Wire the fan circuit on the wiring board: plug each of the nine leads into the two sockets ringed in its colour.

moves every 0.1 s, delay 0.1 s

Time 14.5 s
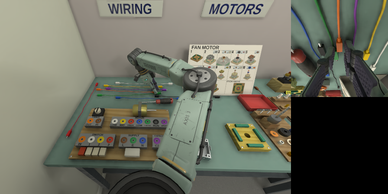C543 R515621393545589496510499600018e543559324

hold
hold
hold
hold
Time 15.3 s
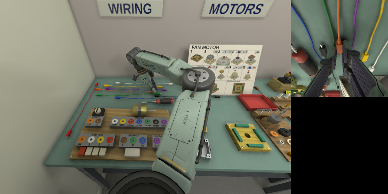C544 R513619393545589496509500600010e542559325

R467453503500499501500e474479505
R463448501500494507500e481476500
R465450496500489514500e496479494
R469459480500487520500e519486486
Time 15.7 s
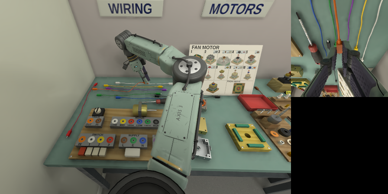C544 R499599394539592498503501600010e534551326

R473471463499486523500e536495480
R479486448497487525500e549506475
R484500442495490525500e552519474
R481506439494492525500
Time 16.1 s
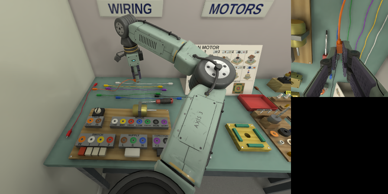C543 R488589377508600502484500599010e546548319

R475506441494493525500
R468504444493495524500
R464503447492496524500e522536489
R461503447492497525500e518538490
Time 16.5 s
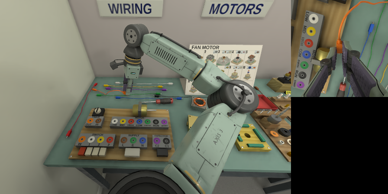C544 R477591353474596494475500597010e563561310

R460502448492498525500
R459503448492499525500
R462503453493500523500
R475502468495500516500
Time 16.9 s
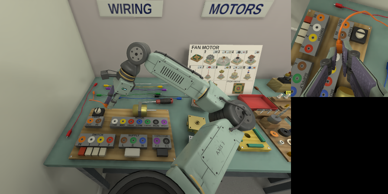C544 R461592332443581484472500596010e569577307

hold
R499500499
R499501500
hold
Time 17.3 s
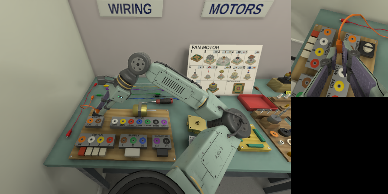C544 R457592327436574481472500596010e570586305

Re504489496
Re509473490
Re511463486
Re509461485
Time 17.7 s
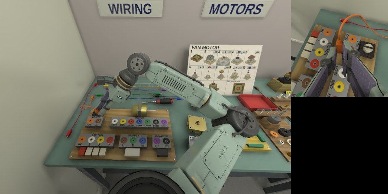C544 R456592326436575481472500596010e572581304

Re506460485
Re504459484
Re501461485
Re498460485
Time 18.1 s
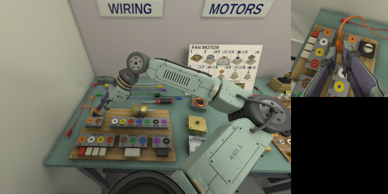C544 R456592326436575481472500596010e574564297

Re496462485
Re496472489
hold
hold
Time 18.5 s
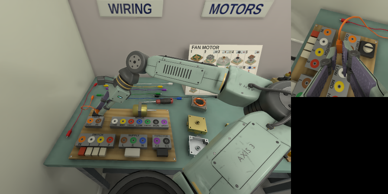C543 R456592326436574481472500596010e573549292

hold
R484511484498500509500e507534508
R468523469496500517500e511554511
R463532471496500516500
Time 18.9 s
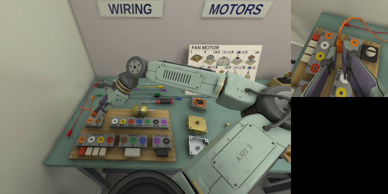C543 R452595322430569480472500596010e574553293

R468534483497500511500
R473526490
R477516493
R486506496
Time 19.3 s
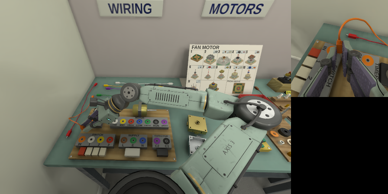C544 R439606315422558477472500596010e574567299

hold
R500500500500500501500
hold
hold
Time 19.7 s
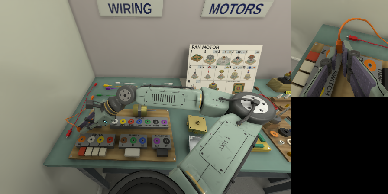C544 R437607314422558477472500596010e571566302

hold
hold
R500501501
hold
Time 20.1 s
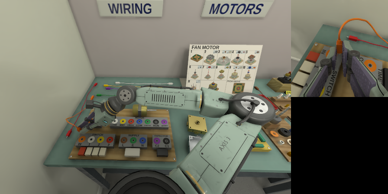C544 R437607314422558477472500596010e571566302

hold
hold
R500499494
R499497488
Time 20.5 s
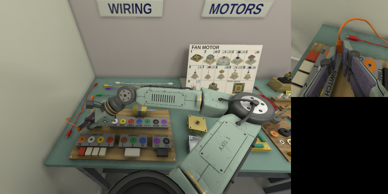C544 R437608315422558477472500596010e571567302

R498497486
R499497488
hold
R500499498
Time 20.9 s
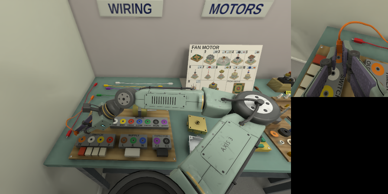C544 R436606309422558477472500596010e572564301

hold
hold
R502503500
R504506500
R503507500
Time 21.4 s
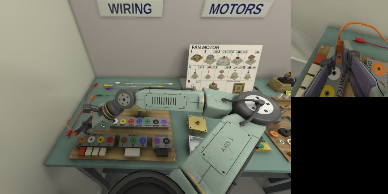C544 R437607309422558477472500596010e572564301

R501507500e499498500
R500507500e498497501
R500505500e501499500
Re501502500
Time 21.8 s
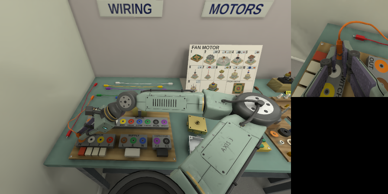C544 R437610309422558477472500596010e573565301

R500501500
hold
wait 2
R500501500
R499502500
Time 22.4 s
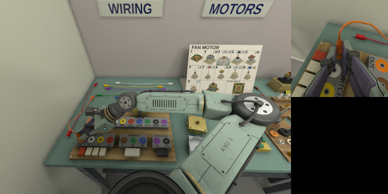C544 R437611309422558477472500596010e573565301

hold
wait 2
R500501500
R499502500
hold
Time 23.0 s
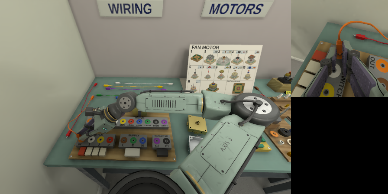C544 R437611309422558477472500596010e572566301

hold
hold
R500502500
R499503499
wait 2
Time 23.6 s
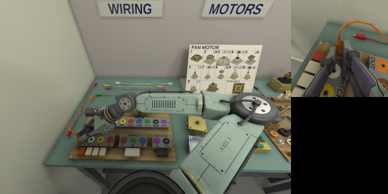C543 R437612309421558478472499596010e572566301

R500501500503500487500
R501500501507500474500e464427512
R501499501509500468500e454430515
R502500501508500471500e456455517
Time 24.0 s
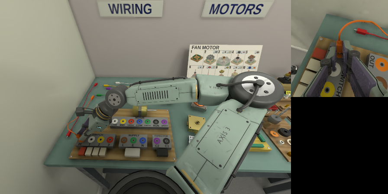C543 R437611309437575482472500596010e565551304

R502504501505500481500e472481515
R502508501e489501510
R503512501e499510507
R503514501e500510507
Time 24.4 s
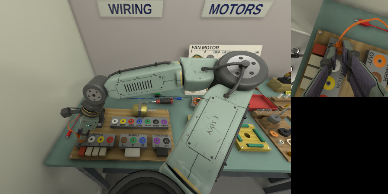C543 R436611310453587487472500596010e553541310

Re498505505
hold
hold
hold
R500502500
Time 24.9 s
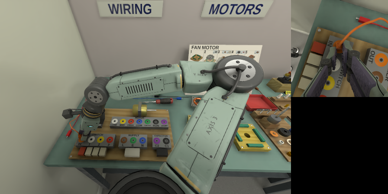C543 R437612310454588487472500596010e554544311

R500497500
R500492500
R500487500
R501482500
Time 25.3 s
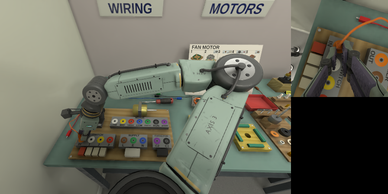C544 R437612309456589486472501596010e553543310

R501485500
R500493500
hold
hold
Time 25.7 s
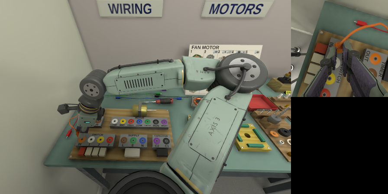C544 R437606309455588487472500596010e554542310

hold
hold
R500506500501500499500
R499512500501500498500
R499512500
